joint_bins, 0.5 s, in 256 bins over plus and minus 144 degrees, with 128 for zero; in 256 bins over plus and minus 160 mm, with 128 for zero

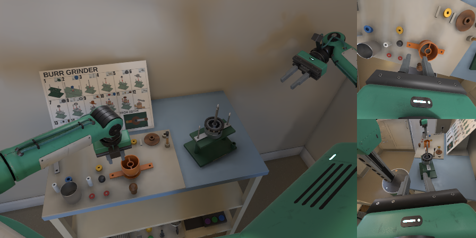R joints 92 47 -84 52 -31 107 -92, 665 -346 304, -31 82 -48, 93 36 1, 36. L joints 104 57 -108 112 88 -78 -115, 558 295 129, 11 1 -99, 18 -98 1, 31. Torso joints 588. Base. Camera 26 197 841, 69 -15 -71, -18 -98 3

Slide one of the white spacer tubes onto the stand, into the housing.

129 128 128 128 128 128 128 83 128 136 124 123 131 128 114 73 122 128 128 128
